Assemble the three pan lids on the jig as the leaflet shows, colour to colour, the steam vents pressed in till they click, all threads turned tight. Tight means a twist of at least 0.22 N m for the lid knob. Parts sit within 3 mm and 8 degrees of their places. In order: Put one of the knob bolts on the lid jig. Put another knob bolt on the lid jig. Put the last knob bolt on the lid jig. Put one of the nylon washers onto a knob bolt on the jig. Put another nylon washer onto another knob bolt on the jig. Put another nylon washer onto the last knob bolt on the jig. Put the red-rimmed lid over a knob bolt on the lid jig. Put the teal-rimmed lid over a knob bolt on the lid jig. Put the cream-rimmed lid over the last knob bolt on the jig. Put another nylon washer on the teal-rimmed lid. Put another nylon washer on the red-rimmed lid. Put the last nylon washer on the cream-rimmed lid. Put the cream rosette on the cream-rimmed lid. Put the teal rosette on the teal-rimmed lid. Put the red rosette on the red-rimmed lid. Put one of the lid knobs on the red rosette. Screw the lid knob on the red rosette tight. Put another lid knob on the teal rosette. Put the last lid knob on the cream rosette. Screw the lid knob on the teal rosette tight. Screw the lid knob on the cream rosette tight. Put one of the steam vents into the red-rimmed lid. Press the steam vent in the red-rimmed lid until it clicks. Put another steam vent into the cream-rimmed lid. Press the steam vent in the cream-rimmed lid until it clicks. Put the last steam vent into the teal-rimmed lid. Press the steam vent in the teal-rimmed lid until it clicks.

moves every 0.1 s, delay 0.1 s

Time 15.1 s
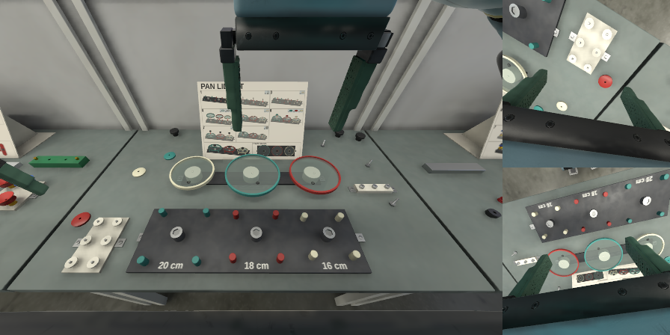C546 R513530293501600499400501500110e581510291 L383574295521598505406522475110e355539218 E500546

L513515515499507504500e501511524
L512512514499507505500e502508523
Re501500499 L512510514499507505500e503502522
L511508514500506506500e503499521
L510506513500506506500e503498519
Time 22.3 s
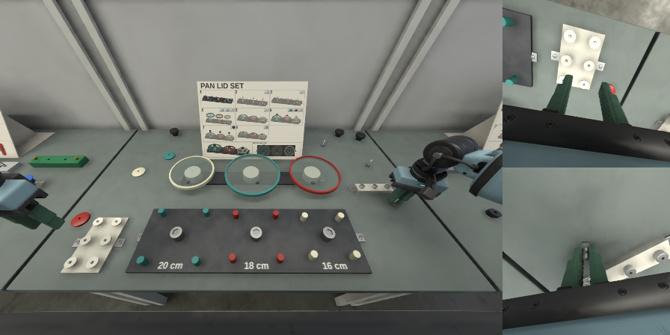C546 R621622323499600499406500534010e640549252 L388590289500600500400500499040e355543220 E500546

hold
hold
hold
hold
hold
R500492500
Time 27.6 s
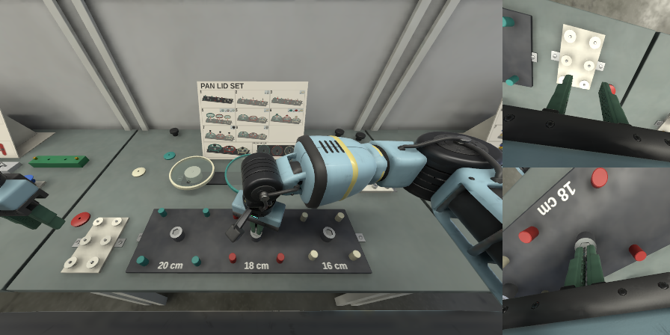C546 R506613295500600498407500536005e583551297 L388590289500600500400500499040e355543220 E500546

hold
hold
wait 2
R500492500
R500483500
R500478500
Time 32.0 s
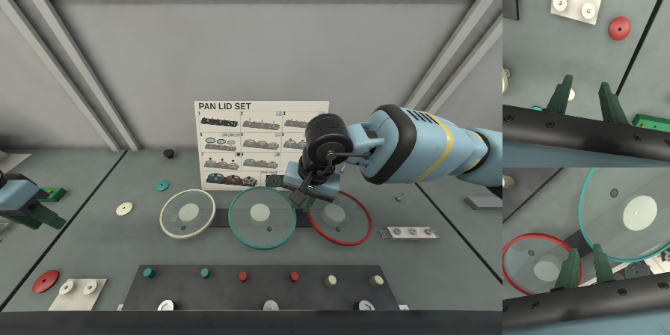C546 R537599306499600498407500536022e611544286 L388590289500600500400500499040e355543220 E500546

R550497525e526497478
R549498527
R548499528
R546501530
R544503533
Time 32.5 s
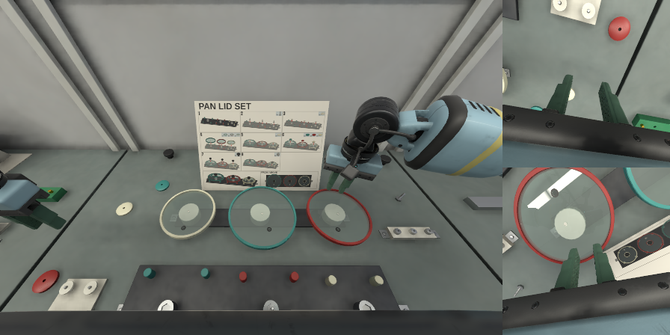C546 R564598320499600498407500535022e625543274 L388590289500600500400500499040e355543220 E500546

R541505537
R538507540501499500500
R532510544
R526513547501500499500
R519515547e472503525
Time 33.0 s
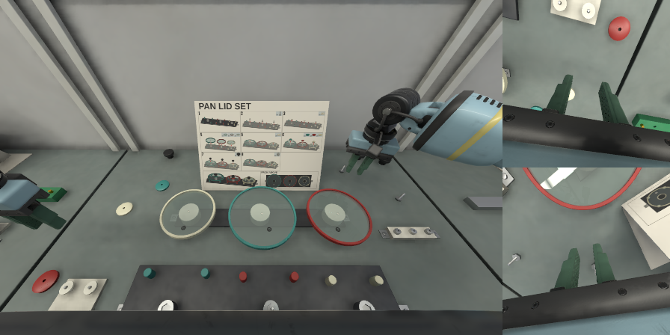C546 R586602341499600498406500535022e624545275 L388590289500600500400500499040e355543220 E500546

R511517544
R505516533501499499500
R501517518
R499512508
hold
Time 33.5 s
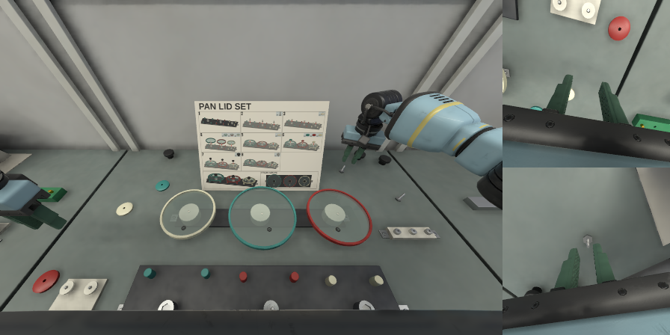C546 R592610360500600498406500534022e610548286 L388590289500600500400500499040e355543220 E500546

hold
hold
R500501500500500500488
R501508503
R502516505
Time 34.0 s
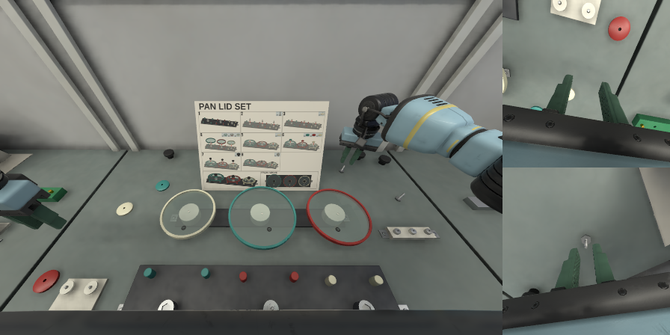C546 R592612361500600499406501534014e609549287 L388590289500600500400500499040e355543220 E500546

R501522504
R500523501
R500520500
R501515500
R500508500
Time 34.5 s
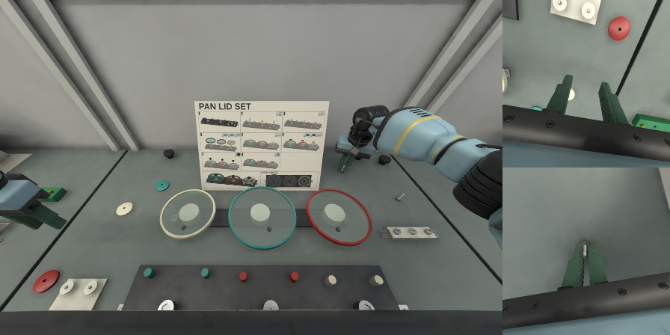C546 R593622362500600498406501534009e606554288 L388590289500600500400500499040e355543220 E500546

R500504500
hold
hold
R500501500
R500498500
R500497500
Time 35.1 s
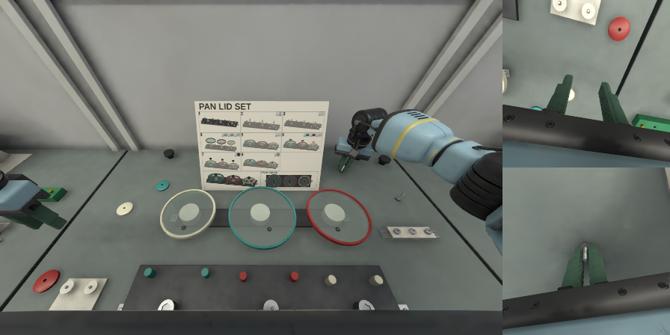C546 R593623362500600499406501534009e606555288 L388590289500600500400500499040e355543220 E500546

hold
hold
R500500500500500500491
R500500500
hold
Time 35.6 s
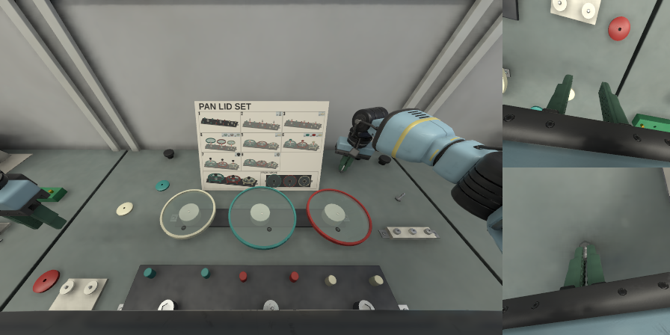C546 R593623362500600499406501534005e606554288 L388590289500600500400500499040e355543220 E500546

hold
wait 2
R500492500
R500484500
R500476500
R500472496
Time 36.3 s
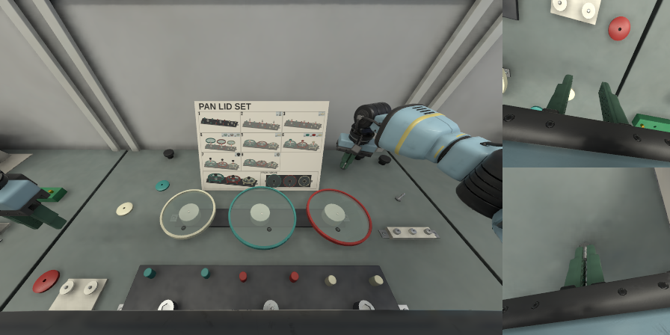C546 R593618362500600499406501534004e607553288 L388590289500600500400500499040e355543220 E500546

R499468485500498500500
R499468471500496500500
R499474459500494501500
R499481451499493501500
R499487448499492500500
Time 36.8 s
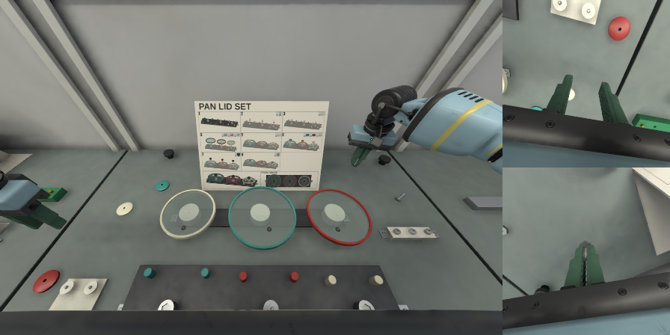C546 R592603348500600500404500528004e619546279 L388590289500600500400500499040e355543220 E500546

R498490448499492500500e530493466
R498492447499492500500
R498493446499492501500
R498493447499492501500
R498493448499492500500
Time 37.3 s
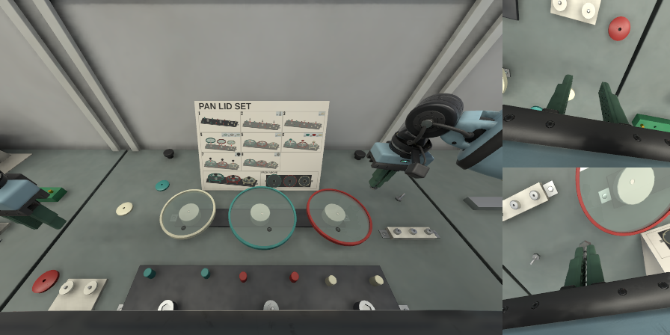C546 R591597319500600500401500513004e636543260 L388590289500600500400500499040e355543220 E500546

R498493451499492500500
R499495457499493500500
R499497468499495500500
R499498479499497500500
R499499490
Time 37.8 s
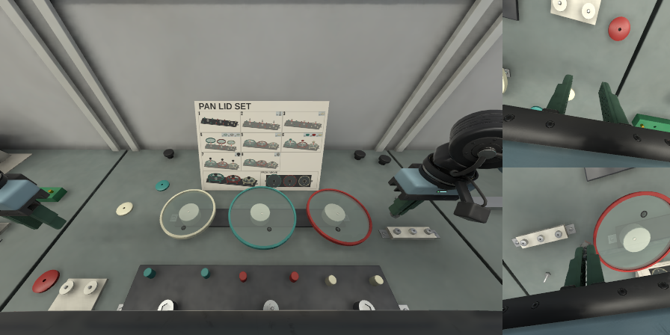C546 R590594298500600499400500501004e643543244 L388590289500600500400500499040e355543220 E500546

hold
hold
hold
B495504500
B488512500
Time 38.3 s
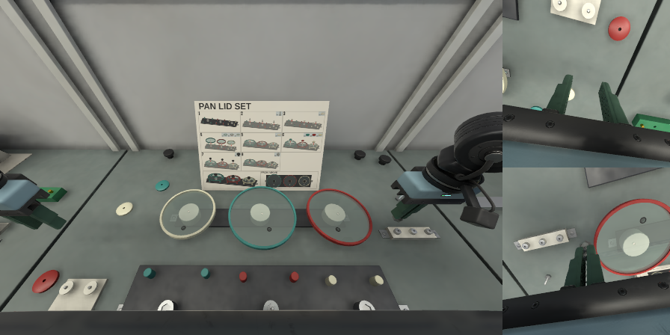C546 R590594296500600499400500500004e644543242 L388590289500600500400500499040e355543220 E500546

B480520500
B473526500
B469530500
B468531500
B470529500
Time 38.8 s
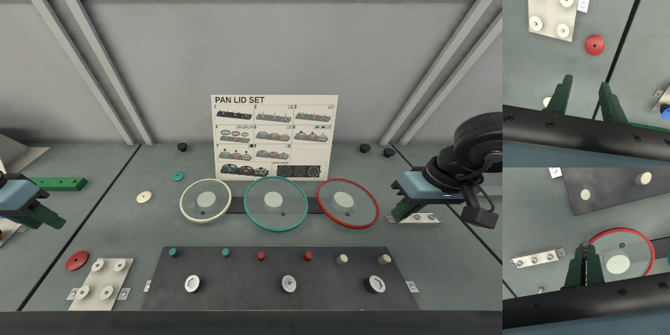C546 R590593296500600499400500500004e646543244 L388590289500600500400500499040e357543222 E500546

B474525500
B480519500
B488512500
hold
hold
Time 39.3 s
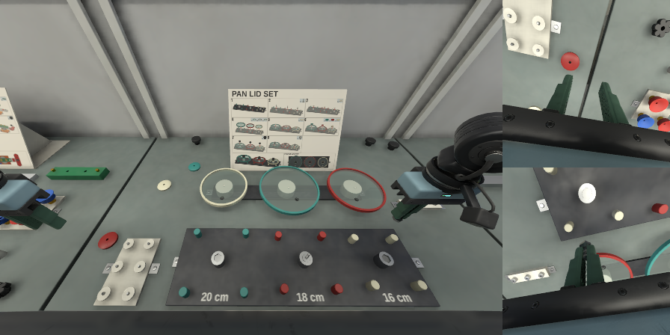C546 R590593296500600499400501500004e645543243 L389590290500600500400500499040e356543221 E500546

R489502500 B500500500
R473502496500499500500
R458502493
R450503494500498500500
R447504496e477499544
